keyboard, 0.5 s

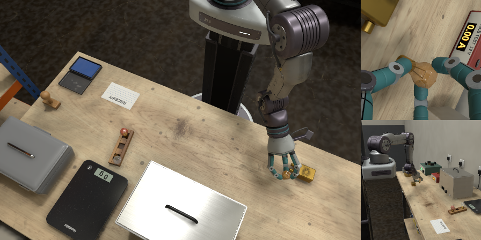R 281 804 235, 24 68 -69, -35 -60 -72, 23, tips 0 -18 123, 17 10 123, -16 9 124. Camera 875, -3 89 46, 100 3 0

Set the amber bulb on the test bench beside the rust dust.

> a102 r33 w24 i1 e12 x15
